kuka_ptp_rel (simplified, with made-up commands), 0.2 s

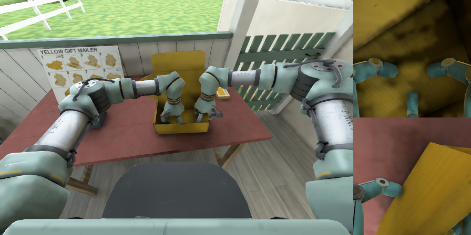R joints 98 28 -110 96 -110 87 129, 511 -131 25, 0 0 -100, -2 100 0, 33, tips 0 -24 133, 20 15 134, -20 14 134. L joints 84 13 -92 86 -128 103 132, 510 13 6, 0 -1 -100, -2 100 -1, 47, tips 0 32 132, 28 -15 130, -27 -15 130. Torso joints 258. Base. Head 0 49. Camera 98 3 512, 66 0 -75, 0 -100 0

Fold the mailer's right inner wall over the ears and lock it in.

R: PTP_REL {A1 0.39, A2 0.19, A3 0.07, A4 0.20, A5 0.19, A6 0.29, A7 -0.19}
R: GRIP(29.6)
L: GRIP(48.9)
L: SET_index({index_x -0.9, index_y -0.9, index_z 0.8})
